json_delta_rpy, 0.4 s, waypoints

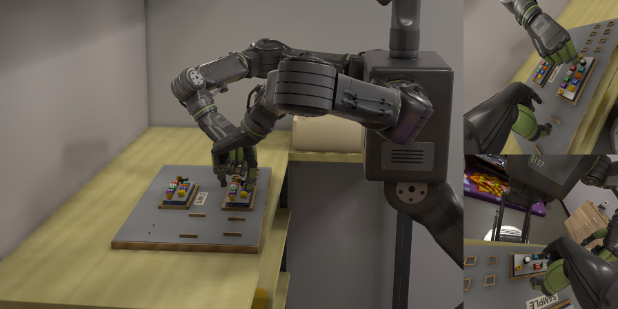R 399 -39 83, -5 -9 -99, -85 52 -1, 28, tips 15 17 124, 15 76 126, 6 44 73, -10 40 65, -21 39 59. L 370 132 100, 0 0 -100, -88 47 0, 30, tips 15 -16 124, 15 -78 125, 6 -44 74, -10 -40 66, -22 -39 59. Base. Camera 174 1693 581, 13 -96 -26, -99 -13 0

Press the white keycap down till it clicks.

{"right": {"position": {"x": -9.0, "y": -51.4, "z": 9.5}, "rotation": {"roll": 2.3, "pitch": -1.1, "yaw": -40.3}, "grip": 0.31, "thumb": {"thumb_x": 0.1, "thumb_y": -1.2, "thumb_z": 0.0}, "index": {"index_x": -0.2, "index_y": 1.1, "index_z": 0.0}, "middle": {"middle_x": -0.1, "middle_y": 0.1, "middle_z": 0.1}, "ring": {"ring_x": 0.0, "ring_y": 0.3, "ring_z": 0.7}, "little": {"little_x": 0.4, "little_y": 0.1, "little_z": -0.5}}, "left": {"position": {"x": 0.8, "y": 0.4, "z": -0.7}, "thumb": {"thumb_x": 0.1, "thumb_y": 0.1, "thumb_z": 0.0}, "index": {"index_x": -0.1, "index_y": -0.2, "index_z": -0.2}, "middle": {"middle_x": 0.0, "middle_y": 0.0, "middle_z": 0.1}, "ring": {"ring_x": 0.0, "ring_y": 0.1, "ring_z": -0.4}, "little": {"little_x": 0.5, "little_y": -0.5, "little_z": -0.2}}, "base": {"forward": -0.3, "left": -0.6, "turn_left": 0.0}}
